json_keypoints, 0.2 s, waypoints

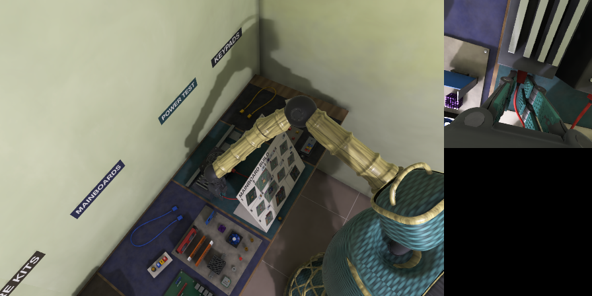R 726 185 53, -1 0 -100, 28 -96 0, 16. Base. Camera 122 444 1513, 47 -25 -85, -63 -77 -11
{"arm": {"points": [726.5, 184.9, 173.5, 720.5, 202.0, 53.5, 730.6, 167.7, 53.5]}, "base": [0.0, 0.0, 0.000]}

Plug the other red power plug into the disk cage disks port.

{"arm": {"points": [735.0, 186.7, 172.3, 732.1, 196.7, 52.3, 737.7, 177.5, 52.3]}, "base": [0.1, 0.0, 0.000]}
